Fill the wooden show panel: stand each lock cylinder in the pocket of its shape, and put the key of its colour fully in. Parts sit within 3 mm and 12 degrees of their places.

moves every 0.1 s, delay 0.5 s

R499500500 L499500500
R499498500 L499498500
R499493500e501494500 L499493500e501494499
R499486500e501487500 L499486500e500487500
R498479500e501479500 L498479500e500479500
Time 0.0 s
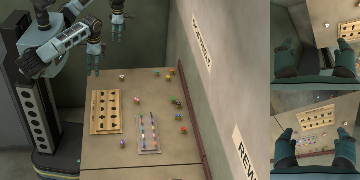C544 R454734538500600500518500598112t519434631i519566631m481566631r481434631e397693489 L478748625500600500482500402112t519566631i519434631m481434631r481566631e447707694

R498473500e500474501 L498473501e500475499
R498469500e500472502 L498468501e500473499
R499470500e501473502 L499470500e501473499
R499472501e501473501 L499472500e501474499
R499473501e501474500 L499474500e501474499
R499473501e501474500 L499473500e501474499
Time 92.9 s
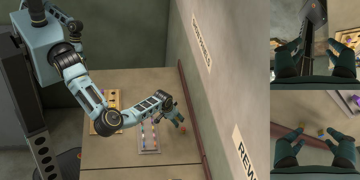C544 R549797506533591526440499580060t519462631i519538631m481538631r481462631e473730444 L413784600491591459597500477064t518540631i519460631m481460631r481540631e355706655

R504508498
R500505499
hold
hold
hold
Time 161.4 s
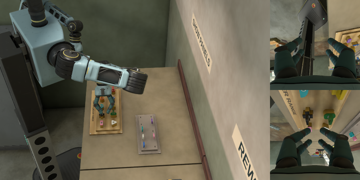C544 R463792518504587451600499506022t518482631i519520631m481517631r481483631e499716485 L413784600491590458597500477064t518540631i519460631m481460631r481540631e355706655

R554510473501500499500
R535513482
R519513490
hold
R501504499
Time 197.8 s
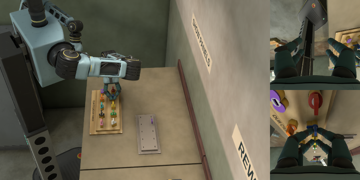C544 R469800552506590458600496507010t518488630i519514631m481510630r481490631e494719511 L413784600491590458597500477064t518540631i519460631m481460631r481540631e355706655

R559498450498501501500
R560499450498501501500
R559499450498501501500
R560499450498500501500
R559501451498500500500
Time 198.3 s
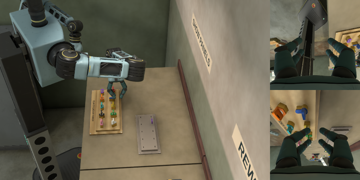C544 R479792544505590457600497506021t519481631i519519631m481518631r481482631e499713500 L413784600491590458597500477064t518540631i519460631m481460631r481540631e355706655

R552506456498500500500
R542510464498500500500
R527512477
R514512488
hold
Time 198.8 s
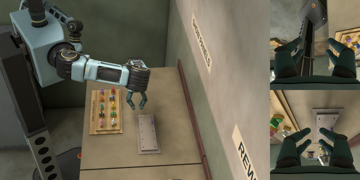C544 R504791523503589455600499505021t519482631i519519631m481519631r481482631e501707479 L413784600491590458597500477064t518540631i519460631m481460631r481540631e355706655

hold
hold
hold
hold
hold
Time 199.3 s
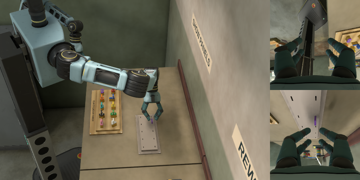C544 R521795509502589454600500505021t519482631i519519631m481519631r481482631e500706472 L413784600491590459597500477064t518540631i519460631m481460631r481540631e355706655

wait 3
R499500500
hold
hold
R498508500500501500500t500504500i500495500m500495500r500505500
R497516500
R497520500t500504500m500495500r500505500
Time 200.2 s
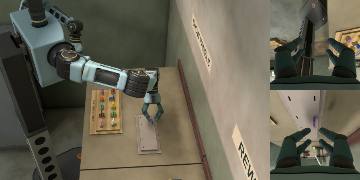C544 R521796509502588453600500505021t519482631i519519631m481519631r481482631e500707472 L413784600491590458597500477064t518540631i519460631m481460631r481540631e355706655

R498518500t500504500i500495500m500495500r500505500
R499512499t500504500i500495500m500495500r500505500
Rt500504500m500495500r500505500
Rt500504500i500495500m500495500r500505500
Rt500504500i500495500m500495500r500505500
R499499500t500500501i500500501m500495500r500505500
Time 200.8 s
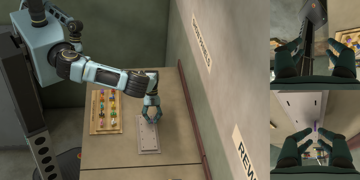C544 R520801509502588453600500504013t519486631i519514631m481514631r481486631e500709474 L413784600491590459597500477064t518540631i519460631m481460631r481540631e355706655

Rt500510495i500484492m500485492r500515492
Rt500521487i500468478m500470478r500530478
R499499499t500529480i500459465m500461465r500539465
R499496499t500527481
R499491499t500527482i500460466
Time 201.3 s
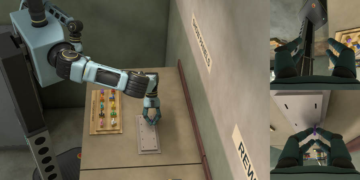C544 R520804509502588453600500504003t519490631i519510632m481507631r481493631e499711475 L413784600491590458597500477064t518540631i519460631m481460631r481540631e355706655

R495482502
R489471508
R477463517
R464462528e504487509
R453468538e505492522
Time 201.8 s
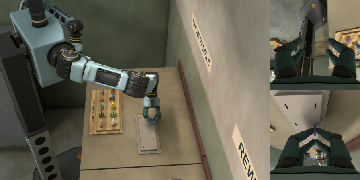C544 R521803509502588453600500504000t519493629i519508630m481505630r481495630e499710475 L413784600490590458597500477064t518540631i519460631m481460631r481540631e355706655

R446479544e505498534
R443489546
R441496547
R441499547
R441500547
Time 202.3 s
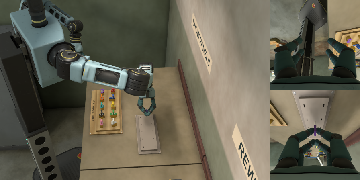C544 R512790516502589454600499504000t519493629i519508631m481505630r481495630e500706474 L413784600490590459597500477064t518540631i519460631m481460631r481540631e355706655

R441500547
R441500547
R441501546
R441502546
R446506542
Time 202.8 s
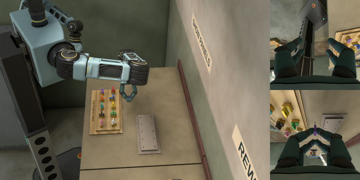C544 R489786536503588453600499504000t519493629i519508631m481505630r481495630e501707490 L413784600490590458597500477064t518540631i519460631m481460631r481540631e355706655

R453513536
R466516526
R480516515501499500500
R491511506t500526483i500459465
R497506501
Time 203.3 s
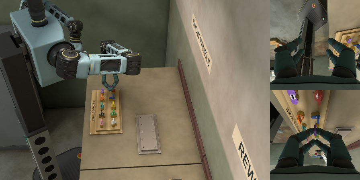C544 R464787557502588453600500504000t519493629i519508631m481505630r481495630e494714514 L413784600490590459597500477064t518540631i519460631m481460631r481540631e355706655

hold
hold
hold
hold
hold
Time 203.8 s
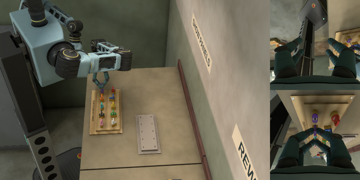C544 R453793566503588453600500505000t519493629i519508631m481505630r481495630e485719527 L413784600491590458597500477064t518540631i519460631m481460631r481540631e355706655

hold
hold
R500500498
hold
R501500497
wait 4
R499501499501499501500
R500503499502497501500
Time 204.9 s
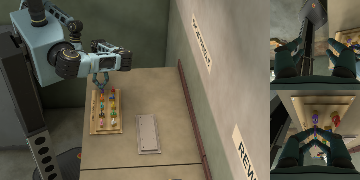C544 R453793566503588453600500505000t519493629i519508631m481505630r481495630e485720527 L413784600491590458597500477064t518540631i519460631m481460631r481540631e355706655

R501505498502497501500
R501505498
R500506498501499500500
R500506499
R499506499
R500506499
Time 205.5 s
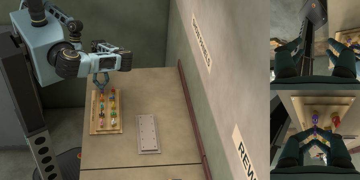C544 R453794566503589454600501507000t519493629i519508631m481505630r481495630e485720527 L413784600491590458597500477064t518540631i519460631m481460631r481540631e355706655

R500506498
R500506498t500526484i500459464
R500506498
R500506499
R500506499
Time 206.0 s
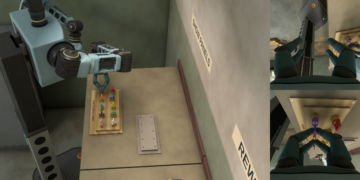C544 R453796566503589455600501508000t519493629i519508631m481505630r481495630e485720526 L413784600491590458597500477064t518540631i519460631m481460631r481540631e355706655

R500506499
R500506498
R499506498
R499506498
hold
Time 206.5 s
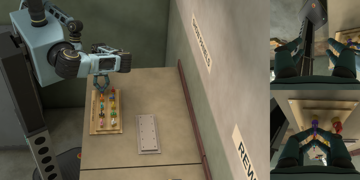C544 R454799566503589455600501508000t519493630i519508630m481505630r481495630e484722526 L413784600491590458597500477064t518540631i519460631m481460631r481540631e355706655

R500505498
Rt500527482i500460467
hold
hold
R500503498t500514492i500476486m500478486r500522486
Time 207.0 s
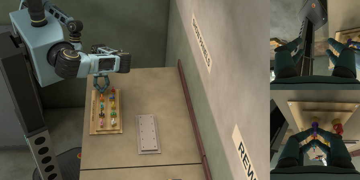C544 R453800566503589455600500508000t519493629i519507630m481505630r481495630e483722527 L413784600491590458597500477064t518540631i519460631m481460631r481540631e355706655

R500501498t500500501i500499500m500501500r500501500
Rt500498500i500502500m500502500r500498500
R500500498t500496500i500504500m500504500r500496500
R500496497t500489500i500510500m500511500r500488500
R500489498t500474500i500525499m500523500r500476500
R499479498t500470501i500529500m500530501r500469501
R499470499t500479501
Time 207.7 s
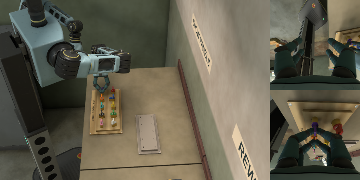C544 R454800566503590456600500508000t518492629i519508631m481506630r481495630e484722527 L413784600491590458597500477064t518540631i519460631m481460631r481540631e355706655

R499465499i500512500m500515500
R500464498
R500471498
R499479498
R500488499
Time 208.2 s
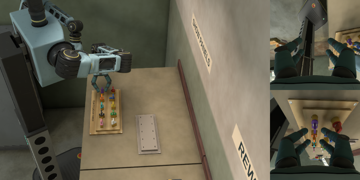C544 R454798566503589455600501508043t518469630i519528631m481525631r481475631e485721526 L413784600491590458597500477064t518540631i519460631m481460631r481540631e355706655

hold
R500498499
hold
hold
hold
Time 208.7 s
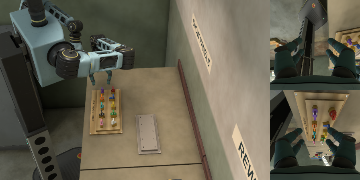C544 R454784565503590456600500508064t518460631i519540631m481540631r481460631e488715525 L413784600491590458597500477064t518540631i519460631m481460631r481540631e355706655

hold
hold
hold
hold
hold
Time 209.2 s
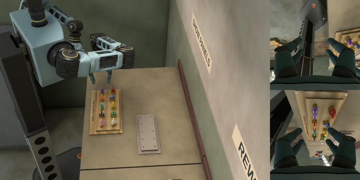C544 R454783566503589455600501508064t518460631i519540631m481540631r481460631e488714526 L413784600491590458597500477064t518540631i519460631m481460631r481540631e355706655

hold
hold
hold
hold
hold
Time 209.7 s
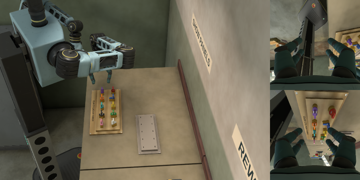C544 R454783566503589455600501508064t518460631i519540631m481540631r481460631e488714526 L413784600491590458597500477064t518540631i519460631m481460631r481540631e355706655

done
